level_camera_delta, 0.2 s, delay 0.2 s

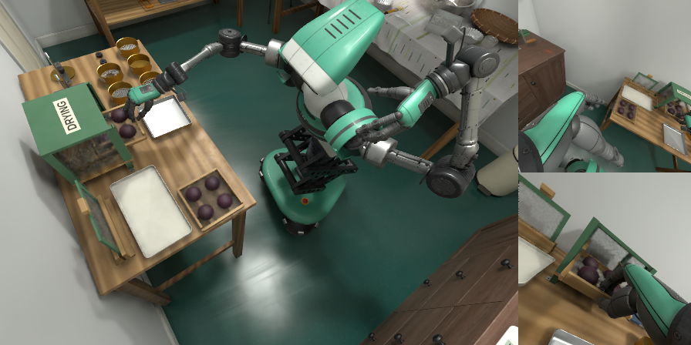R -390 778 667, -42 87 -27, -74 -50 -46, 4, tips 14 39 124, 24 57 126, 7 58 126, -10 43 56, -21 39 53. L 295 459 451, -67 63 39, 30 -24 92, 96, tips 15 12 123, 21 -106 124, 4 -106 125, -13 -107 122, -28 -104 102. Base. Camera 891, 7 86 50, 100 -8 0

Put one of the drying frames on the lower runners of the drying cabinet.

R493499495499500501496t502514495i498489496m499489494r500500500l501500500 L501500500 B500500500
